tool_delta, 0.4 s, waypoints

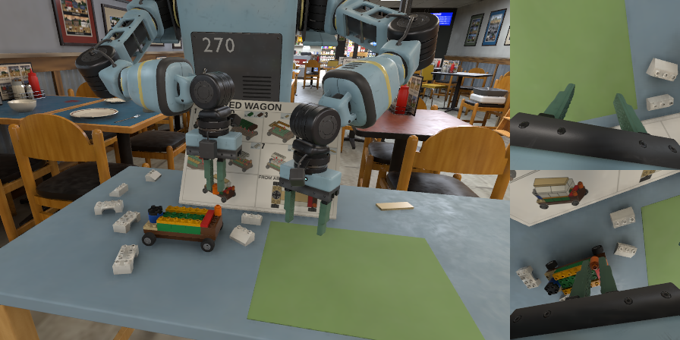R -83 289 623, 0 100 0, 97 0 -24, 14. L 112 334 546, 0 100 -1, -78 0 62, 65. Base. Camera 401, 1 37 93, 100 -2 0

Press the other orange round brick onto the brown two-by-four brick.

R434522516500500489486 L500500500 B500500500
